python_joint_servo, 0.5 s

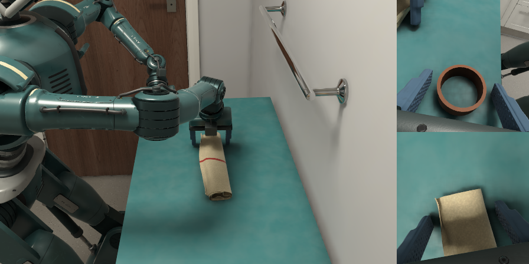R joints 88 5 -105 78 -81 54 -21, 466 106 19, 0 36 -93, 100 0 0, 86. L joints 91 85 -128 121 -40 36 -97, 310 212 19, 7 -81 -58, -100 -7 -2, 82. Torso joints 336. Base. Camera 451 -951 679, -2 86 -51, 100 0 -3
right.servo_j([1.531, 0.092, -1.838, 1.353, -1.416, 0.948, -0.366])
right.gripper.move(0.086)
left.servo_j([1.589, 1.478, -2.230, 2.108, -0.693, 0.633, -1.688])
left.gripper.move(0.082)
torso.move(0.336)
base.move(0.000, 0.000, 0.000)

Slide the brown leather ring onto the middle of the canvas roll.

right.servo_j([1.525, 0.089, -1.841, 1.350, -1.420, 0.942, -0.366])
right.gripper.move(0.046)
left.servo_j([1.578, 1.462, -2.231, 2.108, -0.686, 0.612, -1.695])
left.gripper.move(0.055)
